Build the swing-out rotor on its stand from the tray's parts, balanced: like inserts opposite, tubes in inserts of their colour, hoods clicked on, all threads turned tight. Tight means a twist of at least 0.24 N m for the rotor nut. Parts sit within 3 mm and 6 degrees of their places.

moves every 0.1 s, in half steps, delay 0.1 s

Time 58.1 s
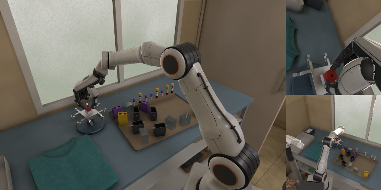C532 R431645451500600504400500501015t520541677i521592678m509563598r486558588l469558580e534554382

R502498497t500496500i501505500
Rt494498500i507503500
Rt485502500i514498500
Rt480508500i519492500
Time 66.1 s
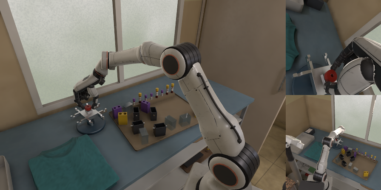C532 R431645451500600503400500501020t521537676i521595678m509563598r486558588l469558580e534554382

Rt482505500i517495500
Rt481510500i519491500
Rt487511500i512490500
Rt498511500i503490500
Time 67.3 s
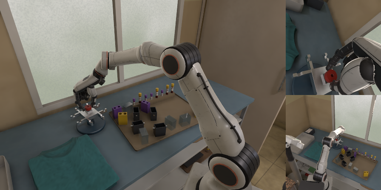C532 R431645451500600503400500501008t506546676i535587678m509563598r486558588l469558580e534554383

Rt515508498i491493498
Rt514510497i492491497
Rt512511497i495490497
Rt505499500i497502500
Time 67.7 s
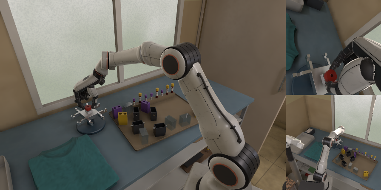C532 R431645451500600503400500501015t518540677i523592678m509563598r486558588l469558580e534554383

Rt502496500i499505500
Ri501505500
Rt494498500i507502500
Rt485503500i514497500
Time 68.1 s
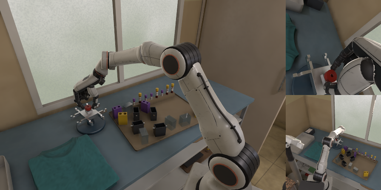C532 R431645451500600503400500501021t520537677i522596678m509563598r486558588l469558580e534554382

Rt480508500i519492500
Rt483510500i516490500
Rt493510499i507490499
Rt503511499i498489498
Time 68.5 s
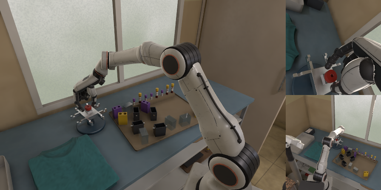C532 R431645451500600503400500501010t499544677i543588679m509563598r486558588l469558580e534554382

Rt509512499i493488497
Rt511507500i494492498
hold
Rt511506500i494494498
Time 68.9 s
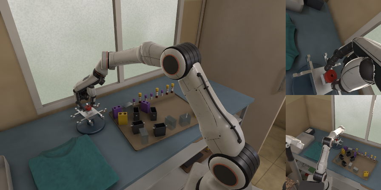C532 R431645451500600503400500501003t503549677i540583678m509563598r486558588l469558580e534554382

Rt512505498i493495497
Rt513505498i491495497
Rt514506498i491494497
Rt514507497i491493497
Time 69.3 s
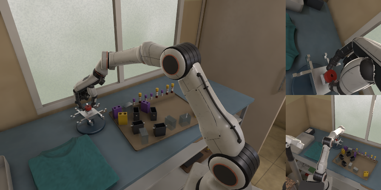C532 R431645451500600503400500501010t510544677i532589678m509563598r486558588l469558580e534554383

Rt513509497i492492497
Rt512510497i494491497
Rt506499500i496502500
Rt503496500i498505500
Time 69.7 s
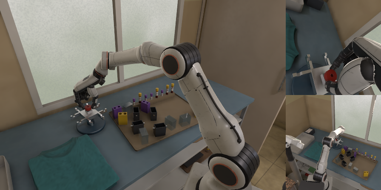C532 R431645451500600503400500501014t520541677i522591678m509563598r486558588l469558580e534554383

Rt501495500i499506500
Rt496496500i503504500
Rt488500500i511500500
Rt481506500i518494500
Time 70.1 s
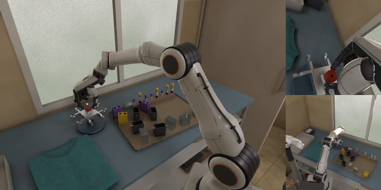C532 R431645451500600503400500501022t519537677i523597678m509563598r486558588l469558580e534554382

Rt481510500i518490500
Rt489511500i511490500
Rt499511500i501490499
Rt508512499i495489498
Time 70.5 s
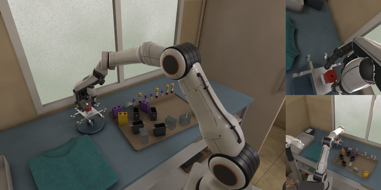C532 R431645451500600503400500501007t499546677i543586678m509563598r486558588l469558580e534554382

Rt509511499i493489497
Rt509506499i495494498
Rt510504500i495495498
Rt512504499i494495497
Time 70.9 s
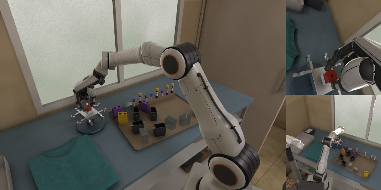C532 R431645451500600503400500501002t503549677i539583678m509563598r486558588l469558580e534554382

Rt513504498i493496497
Rt514505498i492495497
Rt515506498i491494498
Rt514508498i491493498
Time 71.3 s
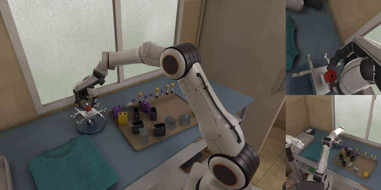C532 R431645451500600503400500501010t509544676i532588678m509563598r486558588l469558580e534554383

Rt514510497i493492497
Ri496491497
Rt505498500i497503500
Rt502495500i498505500
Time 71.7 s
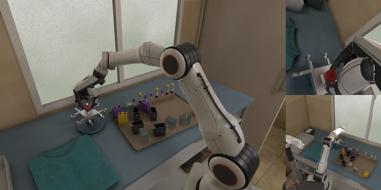C532 R431645451500600503400500501015t520541677i522591678m509563598r486558588l469558580e534554383

Rt499495500i501505500
Rt492498500i508502500
R503500499t484504500i516497500
Rt480509500i519492500
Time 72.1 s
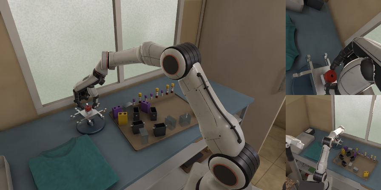C532 R431645451500600503400500501021t516536677i527596678m509563598r486558588l469558580e534554382

Rt485511500i514490500
Rt495511499i505490499
Rt505512499i497489498
Rt509512499i493488497
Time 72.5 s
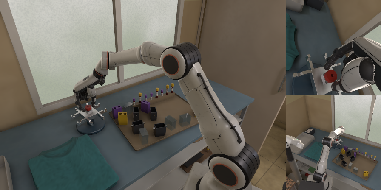C532 R431645451500600503400500501002t500550676i542583678m509563598r486558588l469558580e534554382

Rt510506500i494492498
Ri495493498
Rt511505499i494494497
Rt513505499i493495497
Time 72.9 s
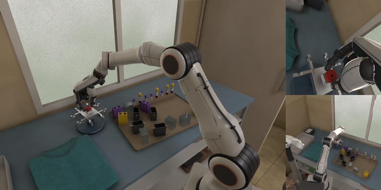C532 R431645451500600503400500502003t502549677i540584678m509563598r486558588l469558580e534554382

Rt514505498i491495497
Rt515506498i490494497
Rt516508497i491493497
Rt514510497i492491497
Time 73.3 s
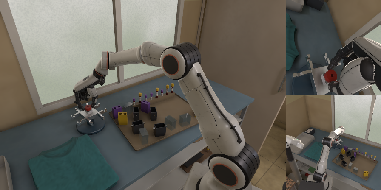C532 R431645451500600503400500501013t511542677i530591678m509563598r486558588l469558580e534554383

Rt512511497i495490497
Rt505499500i496501500
Rt502496500i498504500
Rt500495500i500505500
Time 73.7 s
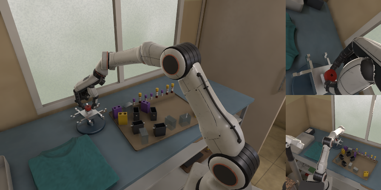C532 R431645451500600503400500501017t521540677i522594678m509563598r486558588l469558580e534554383

Rt495497500i505503500
Rt487501500i513499500
Rt480507500i518493500
Rt482510500i517490500
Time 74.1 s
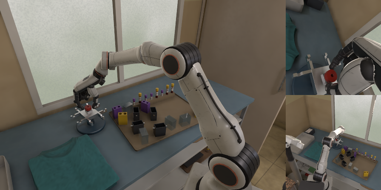C532 R431645451500600503400500501018t509539677i534594678m509563598r486558588l469558580e534554382

Rt491510500i509490500
Rt502511499i500489498
Rt508512499i494488497
Rt510508500i493491498
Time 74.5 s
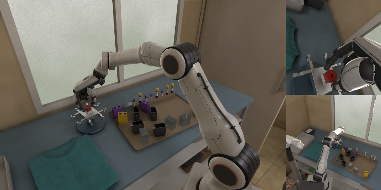C532 R431645451500600503400500501002t501549677i542583678m509563598r486558588l469558580e534554382

Rt509506500i495494498
Rt510505499i494495498
Rt511505498i494495497
Rt512505498i492495497
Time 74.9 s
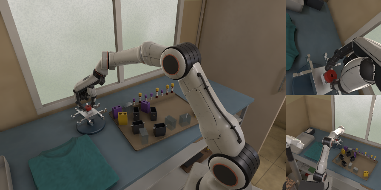C532 R431645451500600503400500501004t504548677i538584678m509563598r486558588l469558580e534554383

Rt513506498i491495497
Rt514507498i491494498
Rt514508497i492493497
Rt512510497i494491497
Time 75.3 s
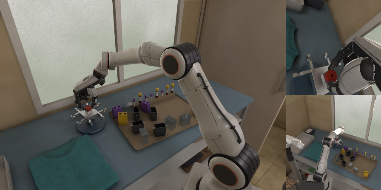C532 R431645451500600503400500501012t514543677i528590678m509563598r486558588l469558580e534554383

Rt506499500i495502500
Rt503497500i498504500
Rt501495500i499506500
R501498498t498496500i502504500
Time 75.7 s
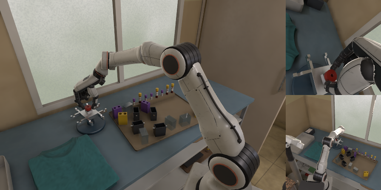C532 R431645451500600503400500501017t521540677i522594678m509563598r486558588l469558580e534554383

Rt490499500i509501500
Rt482505500i517495500
Rt480510500i519491500
Rt487510500i513490500
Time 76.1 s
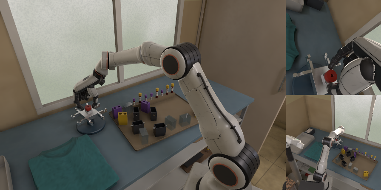C532 R431645451500600503400500501015t504541677i538592678m509563598r486558588l469558580e534554382

Rt498511499i503490499
Rt506511499i495489498
Rt509511499i493488497
Rt509506500i495493498
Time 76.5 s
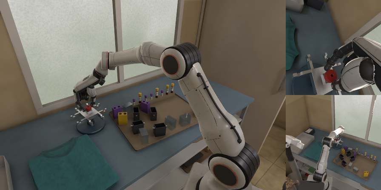C532 R431645451500600503400500502001t501550676i540583678m509563598r486558588l469558580e534554382

Rt510505500i495494498
Rt511504499i494495498
Rt513504499i493495498
Rt514505498i491495497
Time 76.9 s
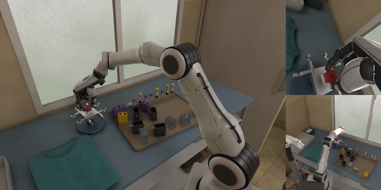C532 R431645451500600503400500501006t505547677i537586678m509563598r486558588l469558580e534554383

Rt515506498i491494497
Rt515508498i491493497
Rt514510497i493492497
Rt512511497i495490497
